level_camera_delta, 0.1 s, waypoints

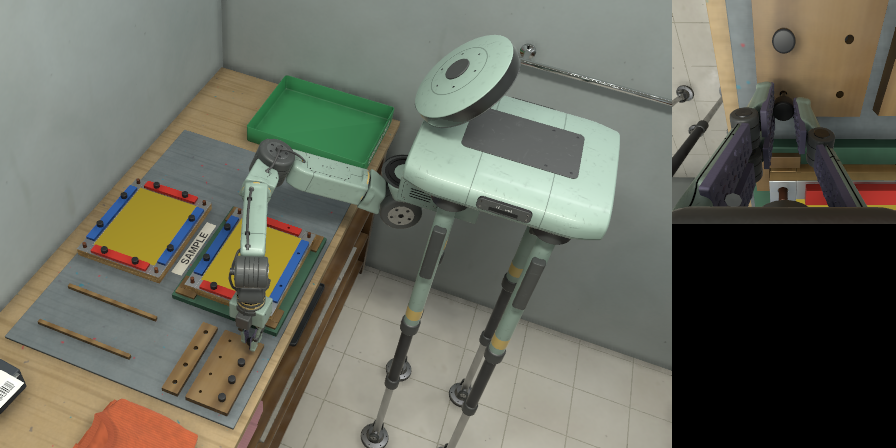R -70 1387 933, 0 100 0, -94 0 34, 15. Base. Camera 1457, 7 72 69, 100 -10 0

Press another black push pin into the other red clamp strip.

R500459526500500499485 B499501500
